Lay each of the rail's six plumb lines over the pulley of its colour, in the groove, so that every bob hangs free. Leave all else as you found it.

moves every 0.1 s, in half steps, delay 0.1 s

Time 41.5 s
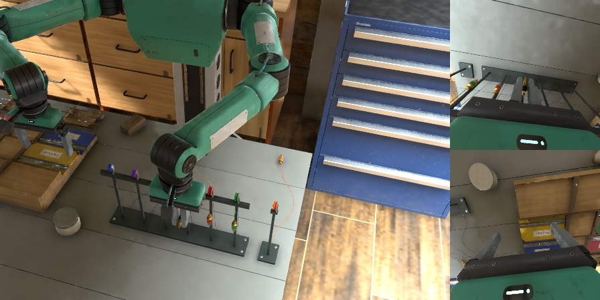C544 R389707463499600500403499523110e338664540 L479710408500600500404500528012e532661485

hold
hold
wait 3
L501498502500500500518
hold
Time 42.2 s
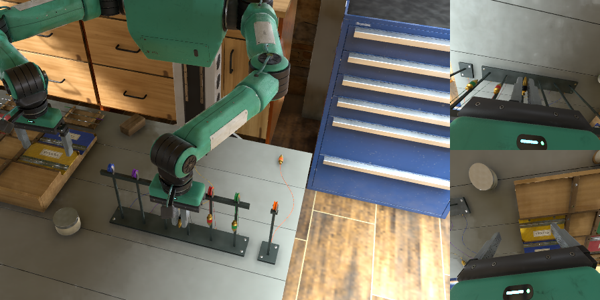C544 R389707463499600500403499523110e338664540 L479710408500600500404500528012e532661485

hold
hold
L501490502498500501500
L500472500496500502500
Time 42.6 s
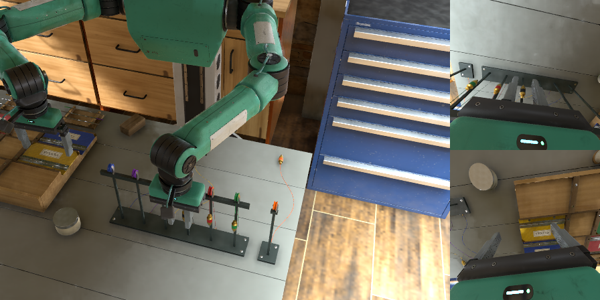C544 R389707463499600500403499523110e338664540 L479710408500600500404500528030e531661485

L499448498495498503500
L499422498492496502500
L503402505492486502500
L507392523495470503500
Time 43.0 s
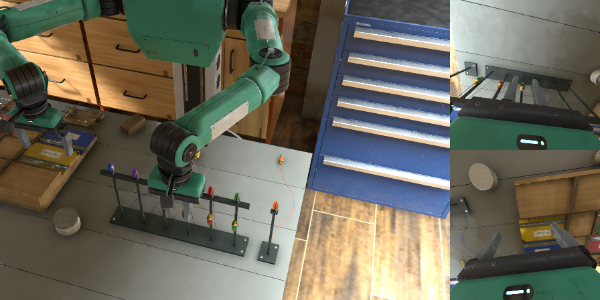C544 R389707463499600500403499523110e338664540 L478700407499600496404500527030e532656486

L516400546501450502500e529446515
L521422570507428501500
L524450584511414499500
L520476590514408497500
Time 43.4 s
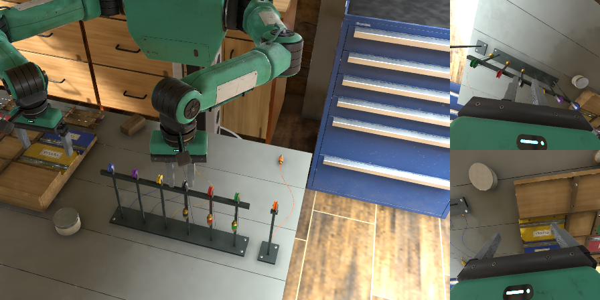C544 R389707463499600500403499523110e338664540 L481680415499600496400499493030e540645489

L515496590515408495500
L509512591517408489500
L503520592518408487500e528484511
L498528592516408483500e521478512
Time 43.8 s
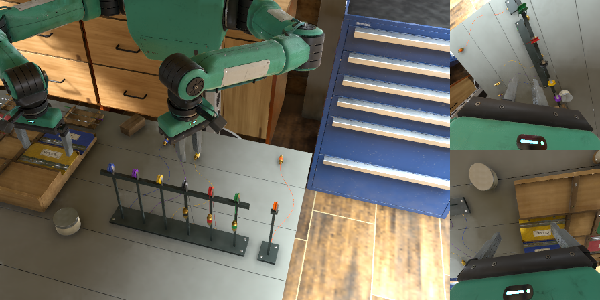C544 R389707463499600500403499523110e338664540 L484678434503600506426506433030e551643491

L498530590514410480500e518488509
L498538590514412478500e515502504
L498544588513414476500e515504504
L499552589513412471500e515506504
